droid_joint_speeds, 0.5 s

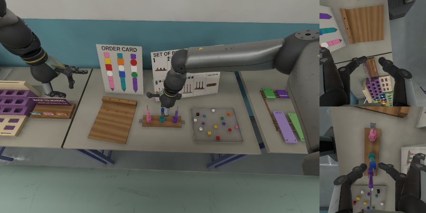R joints 88 18 -108 99 -61 -4 162, 481 -1 148, 2 18 -98, 99 13 4, 28, tips 0 -24 145, 23 97 134, 0 22 146, -23 97 134. L joints 132 65 -127 117 -84 15 120, 446 377 334, 0 -1 -100, -95 30 0, 27, tips 0 23 144, 23 -100 131, 0 -22 146, -23 -102 129. Torso joints 853. Base. Head 2 59. Camera 124 4 764, 52 2 -86, 4 -100 0

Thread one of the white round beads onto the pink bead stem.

[0.05, 0.02, 0.04, 0.04, -0.05, 0.03, 0.04, 0.77, 0.000, 0.000, 0.000, 0.000, 0.005, -0.003, 0.000, 0.002, 0.000, 0.000, 0.005, -0.003, 0.00, 0.00, 0.00, 0.00, 0.00, 0.00, 0.00, 0.78, 0.000, 0.000, 0.000, 0.000, 0.000, 0.000, 0.000, 0.000, 0.000, 0.000, 0.000, 0.000, 0.000, 0.000, 0.000, 0.000, 0.00, 0.00]
